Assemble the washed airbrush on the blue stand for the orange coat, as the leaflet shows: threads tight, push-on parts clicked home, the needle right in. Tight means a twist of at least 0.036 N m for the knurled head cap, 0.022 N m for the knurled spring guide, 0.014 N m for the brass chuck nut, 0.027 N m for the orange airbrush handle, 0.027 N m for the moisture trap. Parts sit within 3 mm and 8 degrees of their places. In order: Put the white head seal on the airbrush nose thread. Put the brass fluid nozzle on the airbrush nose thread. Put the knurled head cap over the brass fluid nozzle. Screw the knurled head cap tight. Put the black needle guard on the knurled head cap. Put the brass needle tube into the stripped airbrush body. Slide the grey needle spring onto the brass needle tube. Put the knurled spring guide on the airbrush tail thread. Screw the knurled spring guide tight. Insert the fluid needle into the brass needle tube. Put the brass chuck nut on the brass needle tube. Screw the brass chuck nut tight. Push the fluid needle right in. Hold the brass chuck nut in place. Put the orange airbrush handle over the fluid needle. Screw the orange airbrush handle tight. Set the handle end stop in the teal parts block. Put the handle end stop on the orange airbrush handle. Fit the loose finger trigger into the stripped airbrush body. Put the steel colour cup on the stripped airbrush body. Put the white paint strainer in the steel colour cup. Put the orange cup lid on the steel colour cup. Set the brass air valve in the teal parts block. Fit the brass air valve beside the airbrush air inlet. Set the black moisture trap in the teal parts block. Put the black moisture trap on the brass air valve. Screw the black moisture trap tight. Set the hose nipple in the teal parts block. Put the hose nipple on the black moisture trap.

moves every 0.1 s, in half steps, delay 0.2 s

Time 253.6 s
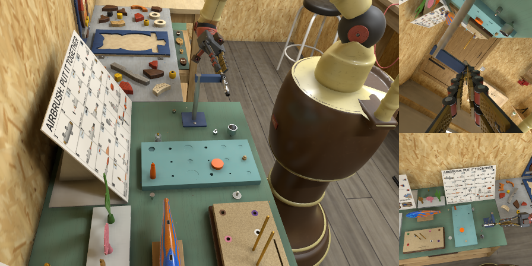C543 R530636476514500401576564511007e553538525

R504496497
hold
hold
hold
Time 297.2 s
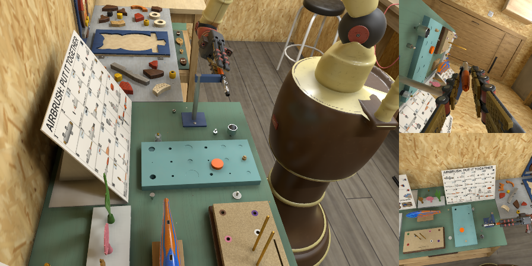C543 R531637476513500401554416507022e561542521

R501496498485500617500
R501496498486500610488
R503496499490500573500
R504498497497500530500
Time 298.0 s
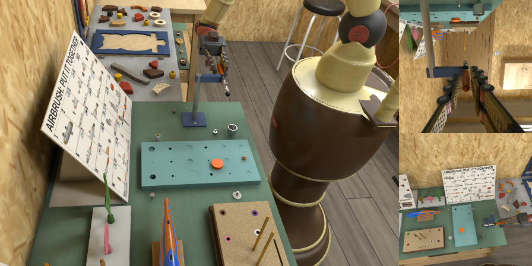C543 R531637476513500401599505513017e564544520

hold
R503496499500500500496
R503496499500500500505
hold
hold
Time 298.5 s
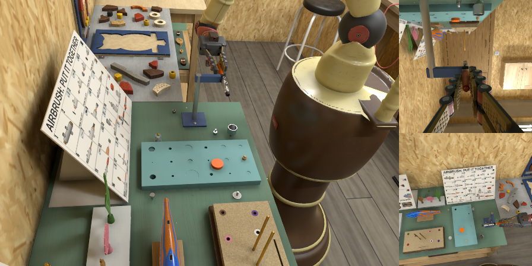C543 R531637476513500401599504513014e564544520

hold
hold
R502496501
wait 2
R502496501505500456500
R502496501511500410500
R502496501515500383500
R502496501516500381500
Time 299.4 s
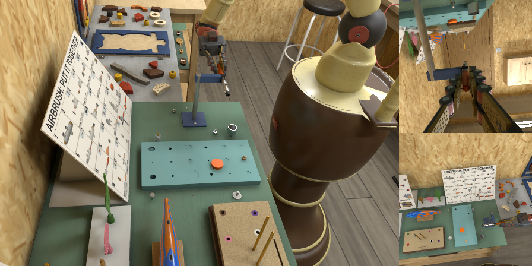C543 R531637476513500401599495513014e564544520

R502496501516500381500
R502496501515500383500
R502496501513502382500
R504496502514502381500
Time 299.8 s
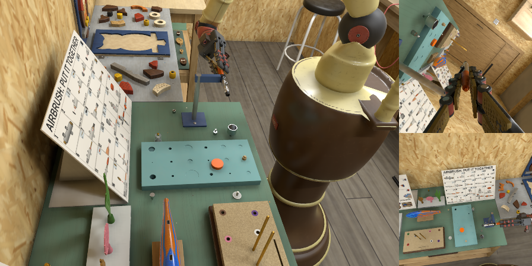C543 R531637476513501401556417507014e561542521

R504494502514502381500
R502494501515500383500
R502494501515500383500
R502494501513500382500
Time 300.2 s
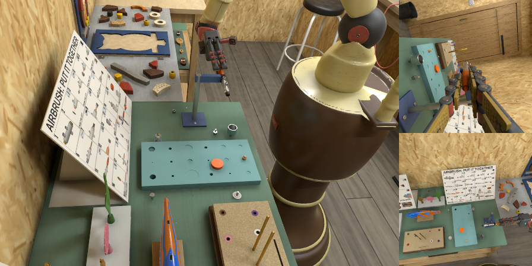C543 R531637476513500401477403497014e560541522

R502494501514500381500
R502494501514500381500
R502494501515500383500
R502494501515502383500
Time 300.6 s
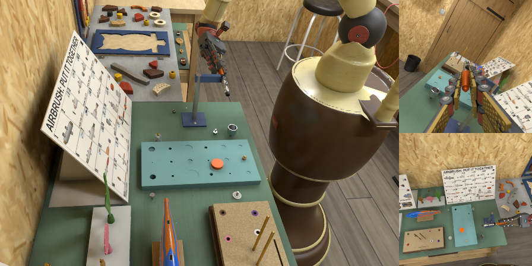C543 R531637476513501401413451488014e558540523

R502494501514502381500
R502494501514502381500
R502494501513500382500
R502494501515500383500
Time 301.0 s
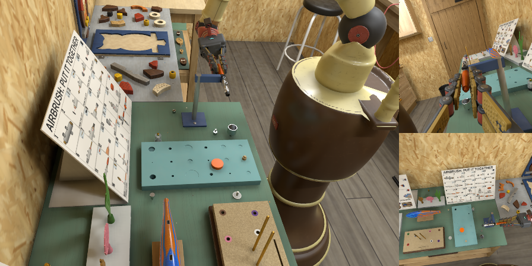C543 R531637476513501401406532488013e556539524

R502494501515500383500
R502496501515502383500
R502496501514502381500
R502496501514500381500
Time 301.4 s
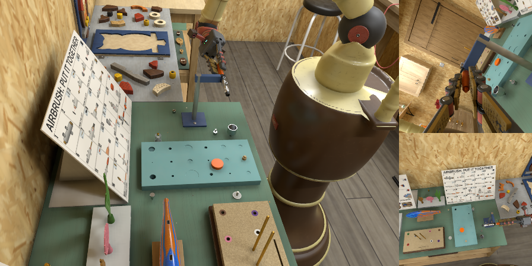C543 R531637476513500401459591495013e555539525

R502496501515500383500
R502494501515500383500
R502494501516500381500
R502494501514500390514
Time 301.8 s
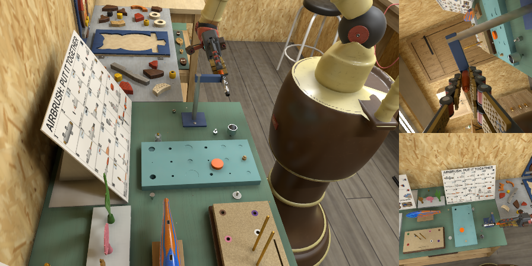C543 R531637476513500401539592505013e554538526

R504494502509500429509
R504494502503500470500
hold
hold
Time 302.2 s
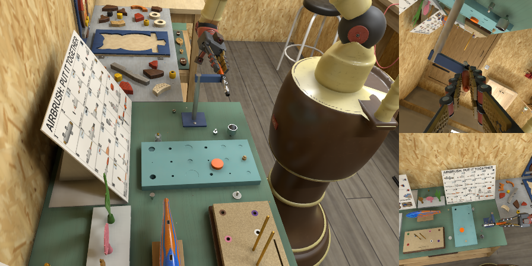C543 R531636476513500401585551511016e553538526

hold
R502498496499500506500
R501498498495500544500
R503496499490500583500
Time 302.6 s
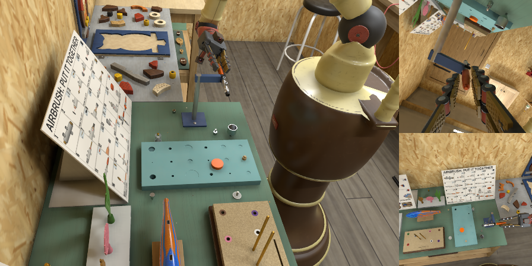C543 R531636476513500401585551511023e553538526

R503496499488500607500
R504496497486500610500
R504498497486500610500
R503498499486500610500
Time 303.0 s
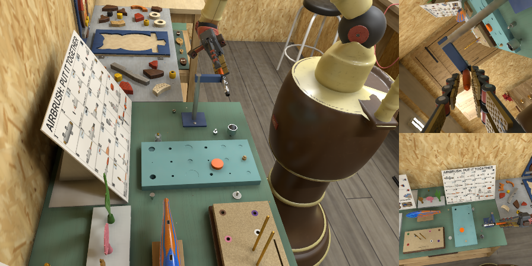C543 R531636476513500401544589506023e554538526

R503496499488500611500
R503496499487500613500
R504496497487500613500
R504498497486498610500
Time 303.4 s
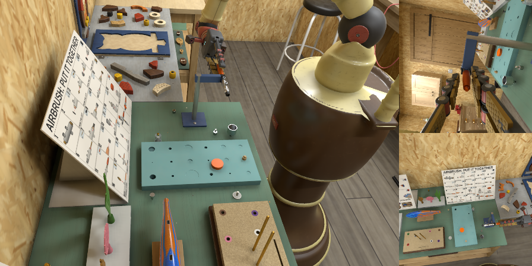C543 R531636476513500401469595496023e555538525

R503498499486498610500
R503498499486500610500
R503498499486500610500
R504498497486500610500
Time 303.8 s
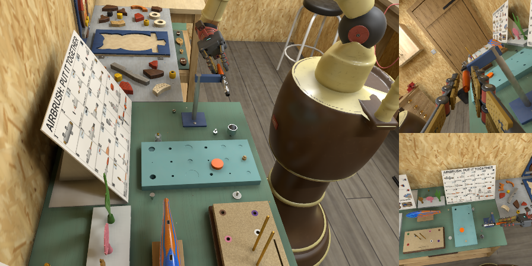C543 R531636476513500401411545488023e556539525

R502498496487500613500
R502498496487500613500
R501496498488500611500
R503498499486500610500
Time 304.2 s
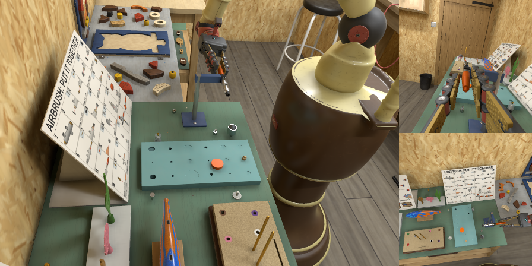C543 R531636476513500401406468488023e557540524

R503498499486500610500
R503498499487498604487
R501496498492500569500
hold
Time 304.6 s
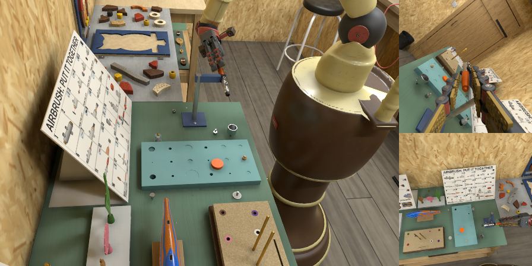C543 R531637476513500401455411494023e559541523

R501496498500500504500
hold
R501494498
hold
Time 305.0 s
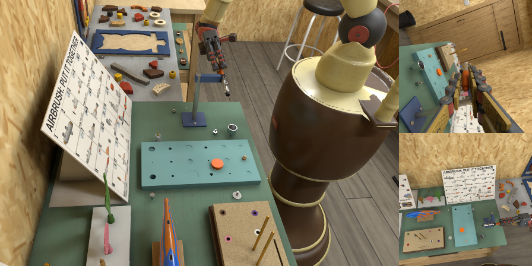C543 R531637476513500401475403496014e559541523

R503494499500500500495
hold
hold
hold
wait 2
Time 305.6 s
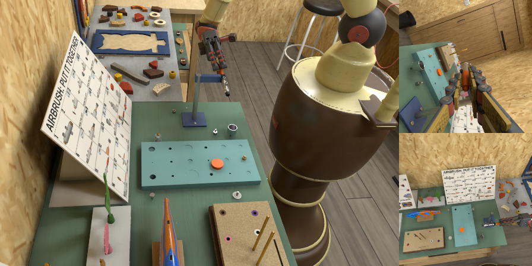C543 R531637476513501401475403496013e559541523

R503494499501500478500
R503494499504500453500
R503494499508500431500
R503494499509500418500
R503494499511502410500
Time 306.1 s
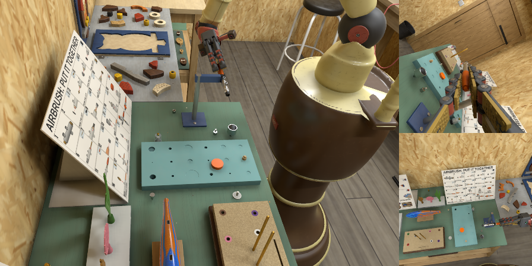C543 R531637476513500401455411494013e559541523

R503494499511502410500
R503494499511500410500
R503494499511500410500
R503494499509500414500
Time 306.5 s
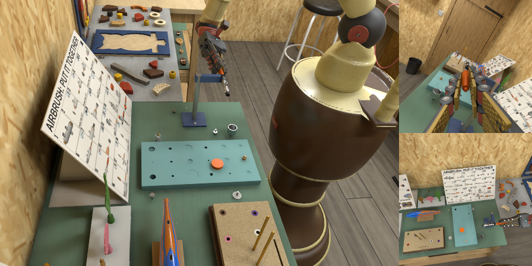C543 R531637476513501401412454488013e558540524

R503496499509500418500
R503496499510500423500
R503496499510500423500
R503496499510500423500
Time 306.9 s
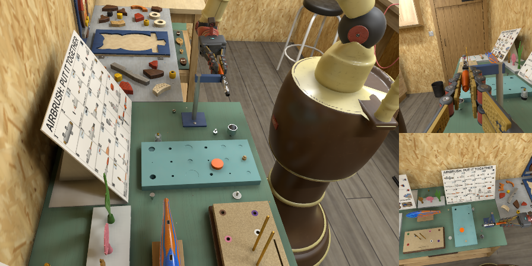C543 R531637476513500401402512487013e557539524

R503496499510500423500
R503496499510500423500
R503496499510500423500
R503496499510500423500
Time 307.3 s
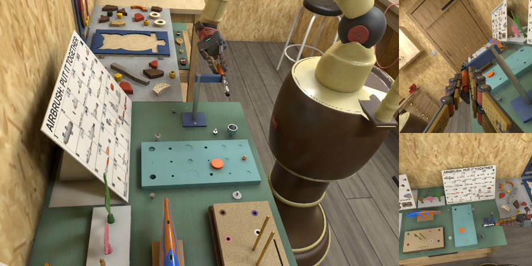C543 R531636476513500401422562490013e556539525

R503496499497500525500
hold
hold
hold
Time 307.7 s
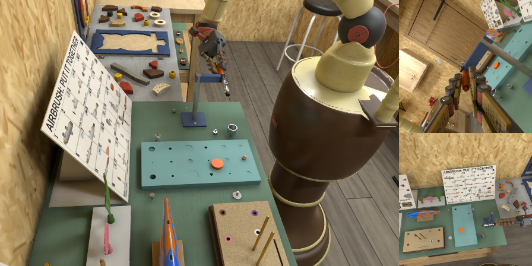C543 R531637476513500401441581492013e555539525

hold
R503496495503500475500
R502496492504500449500
R502496492506500435500
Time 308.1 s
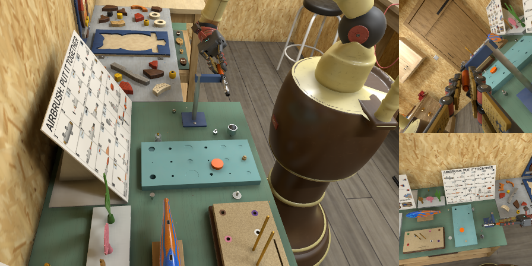C543 R531637476513500401429570491013e555539525

R502496492508500435500
R502496492508500435500
R503496493507500437500
R503496493504500458500
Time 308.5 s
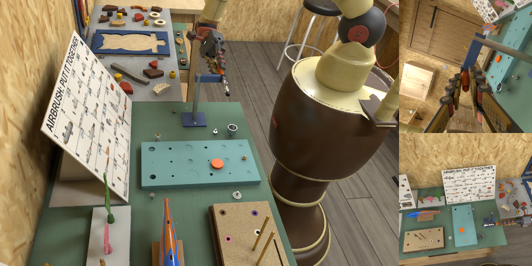C543 R531637476513500401465593495014e555539525

hold
R503496495
hold
hold
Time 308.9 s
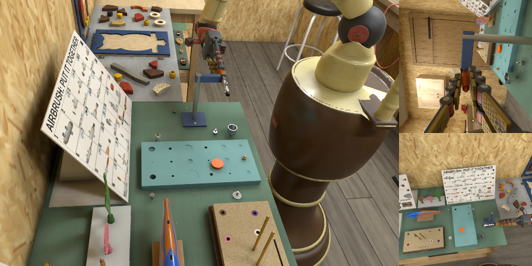C543 R531637476513500401488599498013e554539525

hold
R502496496501500498514
R502496496501500498510
hold
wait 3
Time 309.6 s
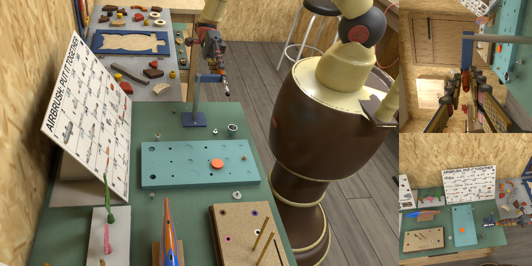C543 R531636476514500401488599498018e554539525

hold
hold
R500498518
R497498539
R495498553
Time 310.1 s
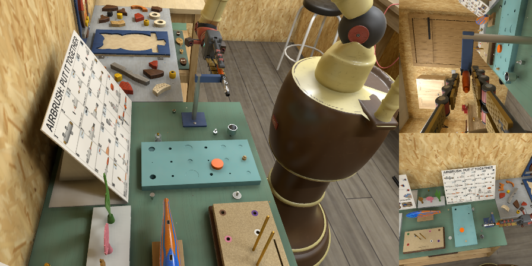C543 R531636476513500401489599498023e554539525

R496496551501500503500
R496496547504498511500
R493496539508494521500
R488496530516488536500
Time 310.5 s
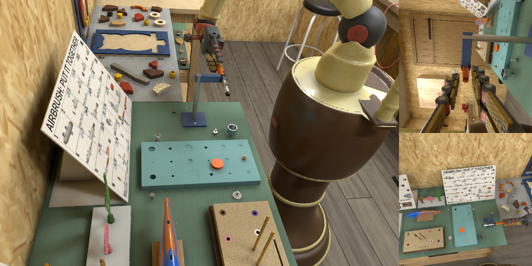C543 R529637485513500401488599499023e556540530

R482494520524482549503
R471494511530476558503
R462496500534472560503
R459504488535470558497
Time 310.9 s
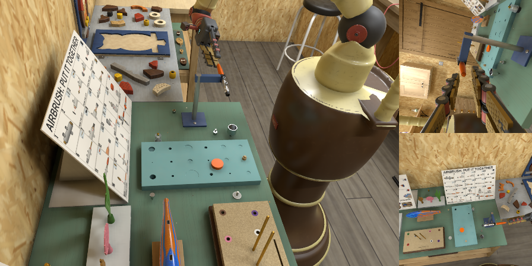C543 R527636492519513403466594506023e558536530

R457512478534470555500
R459524470535468554500
R460534464535466554500
R462546458536464550500
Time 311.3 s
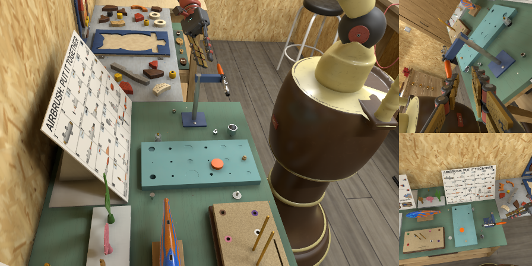C543 R518638490526544414429569514021e559526518

R463556452537464548500
R464560450538462546500
R466560451539460545500
R466554455540460541500
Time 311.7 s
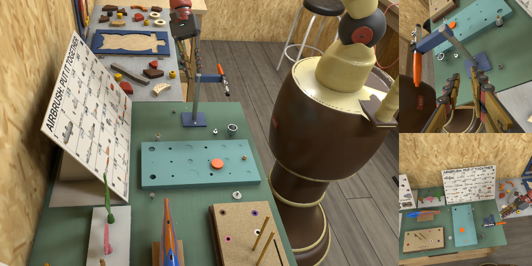C543 R510647482525572435408538506021e560520504

R467548458541460539500
R466538464543460536500
R471530471543460531500
R478522481541464526500
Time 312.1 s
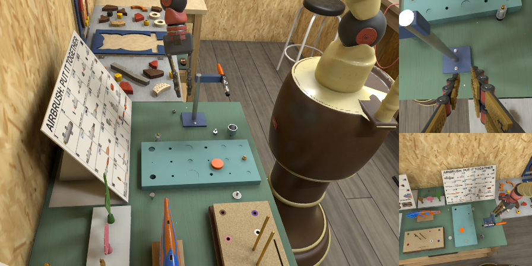C543 R502659473516592463402511485021e561517489

R485516489536470521500
R493518497526482515500
R499522502515490509500
R504518506
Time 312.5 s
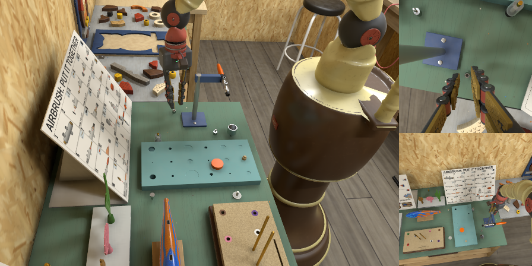C543 R497665468504600493408501461021e562516476

hold
hold
hold
hold
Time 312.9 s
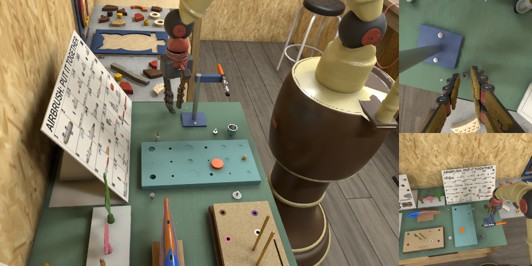C543 R496669468500600500410500457021e562517474

hold
hold
R500498504
hold
hold
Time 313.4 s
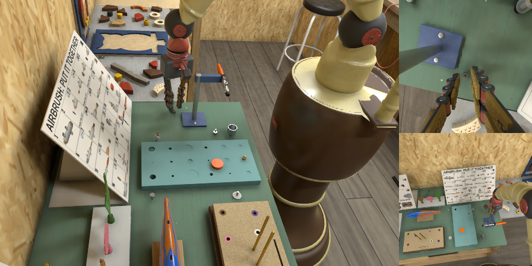C543 R497669468500600500410500457021e562517474

hold
R504508502
R505516503
R505522503
R501516503
